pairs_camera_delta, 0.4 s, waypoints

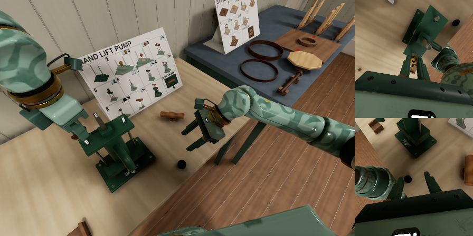R 36 75 537, -65 59 48, -24 -76 60, 54. L -233 34 373, 0 60 80, 86 40 -31, 17. Base. Head -12 52. Camera 584, 0 -62 -79

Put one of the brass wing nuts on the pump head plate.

R: position x=+0 y=+0 z=+0 | L: position x=-2 y=+6 z=+8 rotation rx=-0.5 ry=+0.0 rz=+0.0 grip=-17 | base forward=+0 left=+0 turn_left=+0.0
